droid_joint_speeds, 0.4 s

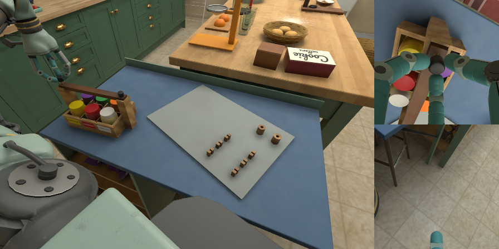R joints 131 26 100 126 24 129 54, 289 -435 199, 64 52 -57, 54 -83 -15, 142, tips 0 -82 147, 71 41 147, -71 41 147. L joints 55 95 -37 63 -146 135 -12, 260 748 177, 1 0 -100, 33 94 0, 19, tips 0 18 146, 15 -9 146, -14 -9 146. Torso joints 285. Base. Head 38 46. Camera 87 51 521, 55 42 -72, 61 -79 0

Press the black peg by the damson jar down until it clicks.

[-0.02, 0.01, 0.01, 0.00, 0.01, -0.01, -0.01, 0.00, 0.000, 0.000, 0.000, 0.000, 0.000, 0.000, 0.000, 0.000, 0.000, -0.21, -0.09, 0.42, -0.09, -0.44, 0.34, -0.32, 0.84, 0.000, 0.004, 0.001, 0.006, -0.004, 0.001, -0.007, -0.004, 0.001, 0.007, 0.000, 0.000, 0.000, 0.00, 0.00]
